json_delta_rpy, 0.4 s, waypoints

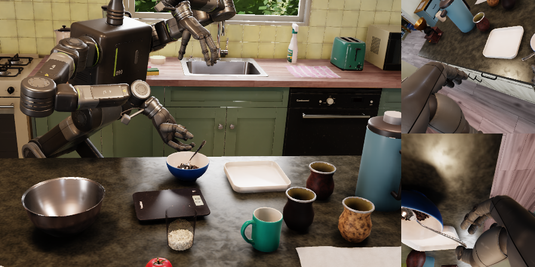R 537 -204 77, 99 7 -12, -13 33 -93, 26, tips 15 26 125, 24 67 125, 6 67 125, -10 40 66, -21 39 60. L 435 -34 291, 0 0 -100, -100 0 0, 96, tips 15 12 123, 21 -106 124, 4 -106 125, -13 -107 122, -28 -104 102. Camera 1307 -1359 650, -50 79 -37, 84 55 4

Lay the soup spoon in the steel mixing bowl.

{"right": {"position": {"x": -0.2, "y": 1.3, "z": -3.6}, "rotation": {"roll": -2.3, "pitch": -0.8, "yaw": 2.8}, "thumb": {"thumb_x": 0.3, "thumb_y": 0.4, "thumb_z": -0.6}, "index": {"index_x": 0.0, "index_y": 0.5, "index_z": 0.2}, "middle": {"middle_x": 0.0, "middle_y": -0.4, "middle_z": -0.5}, "ring": {"ring_x": -0.1, "ring_y": 0.5, "ring_z": 0.2}, "little": {"little_x": 0.2, "little_y": -0.1, "little_z": -0.1}}, "left": {"position": {"x": -0.1, "y": -0.1, "z": 0.0}, "rotation": {"roll": -0.1, "pitch": -0.1, "yaw": 0.0}}}
